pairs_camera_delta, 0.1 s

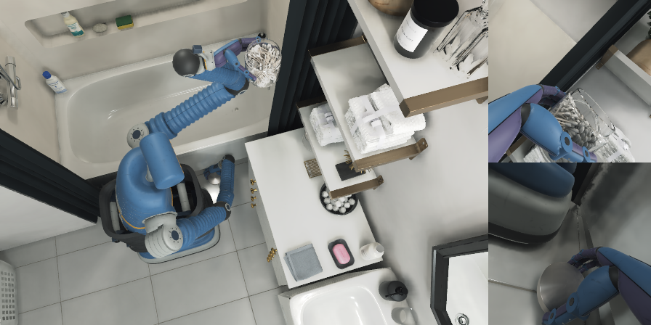R -209 112 2506, -1 55 83, -100 -4 1, 98, tips 15 -12 143, 23 101 143, 6 103 142, -11 99 137. L 52 -303 1049, 87 45 -19, -49 83 -29, 103, tips 13 15 142, 23 -103 142, 5 -104 142, -11 -105 138. Camera 2419, -2 -34 -94

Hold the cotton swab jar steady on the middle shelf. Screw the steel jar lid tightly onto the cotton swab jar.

R: position x=+18 y=+7 z=-8 rotation rx=-0.6 ry=-0.9 rz=-2.9 grip=-15 thumb thumb_x=+0 thumb_y=+17 thumb_z=+2 index index_x=-1 index_y=-10 index_z=+1 middle middle_x=+0 middle_y=-6 middle_z=+0 ring ring_x=+0 ring_y=-4 ring_z=+0 | L: position x=+0 y=+0 z=-1 grip=-15 thumb thumb_x=+4 thumb_y=-44 thumb_z=+2 index index_x=-1 index_y=+28 index_z=-1 middle middle_x=+0 middle_y=+16 middle_z=+0 ring ring_x=+0 ring_y=+7 ring_z=+1
